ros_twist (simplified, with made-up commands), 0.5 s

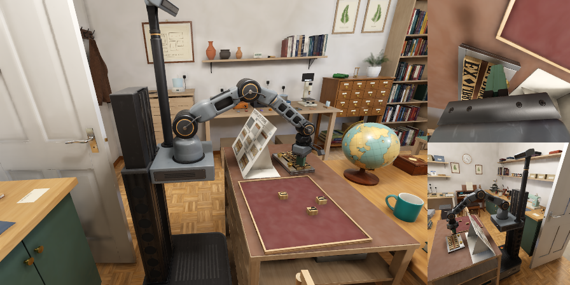R 626 5 66, 1 0 -100, -79 -61 0, 0. Base. Camera 153 -907 574, 3 93 -38, 100 -5 -3

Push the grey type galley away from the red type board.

twist: {linear: {x: 0.034, y: -0.039, z: -0.002}, angular: {x: -0.01, y: 0.01, z: 1.67}}
gripper: {position: 0.000}
cmd_vel: {linear: {x: 0.000, y: 0.000}, angular: {z: 0.000}}
